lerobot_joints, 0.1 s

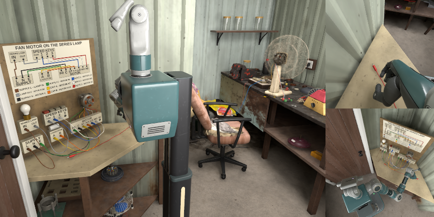R joints -36 26 73 98 15 -98 142, 11 -701 901, 28 -53 -80, -91 12 -40, 10, tips 17 29 107, 17 65 108, 6 43 74, -10 40 66, -21 39 59. Torso joints 770. Base. Camera 248 788 1520, -31 -88 -35, -94 34 0
{"j1.pos": -35.9, "j2.pos": 25.7, "j3.pos": 72.7, "j4.pos": 97.9, "j5.pos": 15.3, "j6.pos": -97.5, "j7.pos": 142.0, "grip.pos": 10, "thumb_x.pos": 17.4, "thumb_y.pos": 29.1, "thumb_z.pos": 106.6, "index_x.pos": 17.5, "index_y.pos": 65.0, "index_z.pos": 107.8, "middle_x.pos": 6.1, "middle_y.pos": 43.3, "middle_z.pos": 73.7, "ring_x.pos": -10.0, "ring_y.pos": 40.4, "ring_z.pos": 66.1, "little_x.pos": -21.2, "little_y.pos": 39.2, "little_z.pos": 59.2, "t1.pos": 770.3, "forward.pos": 0.0, "left.pos": 0.0, "turn_left.pos": 0.0}

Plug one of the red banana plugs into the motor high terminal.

{"j1.pos": -34.2, "j2.pos": 30.7, "j3.pos": 70.4, "j4.pos": 87.5, "j5.pos": 10.1, "j6.pos": -102.6, "j7.pos": 147.7, "grip.pos": 10, "thumb_x.pos": 17.5, "thumb_y.pos": 29.2, "thumb_z.pos": 106.6, "index_x.pos": 17.4, "index_y.pos": 64.6, "index_z.pos": 107.6, "middle_x.pos": 6.0, "middle_y.pos": 43.5, "middle_z.pos": 74.0, "ring_x.pos": -10.0, "ring_y.pos": 40.3, "ring_z.pos": 66.2, "little_x.pos": -21.6, "little_y.pos": 39.2, "little_z.pos": 58.4, "t1.pos": 770.2, "forward.pos": 0.1, "left.pos": -0.2, "turn_left.pos": 0.0}
